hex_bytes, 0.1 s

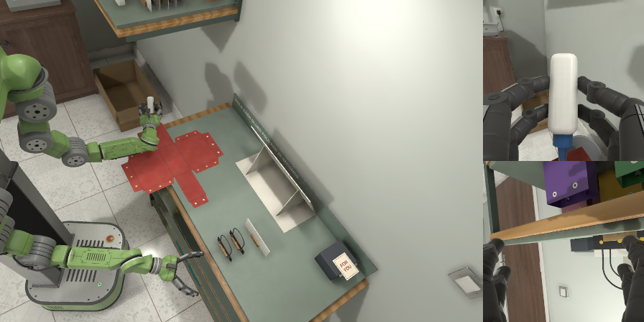R 17 1263 341, 93 37 -3, 7 -8 99, 126, tips 18 -74 147, 18 74 147, -18 74 147, -18 -74 147. L -281 1209 1140, -14 12 98, 99 0 14, 25, tips 18 20 146, 18 -21 146, -18 -20 145, -18 21 146. Base. Camera 2108, 12 81 57, 99 -15 0

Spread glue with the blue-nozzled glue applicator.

8008008008008008000008008008008008008008008008008008008007CB7F0814800800800EC7800800800800800800800800800800800800800800800
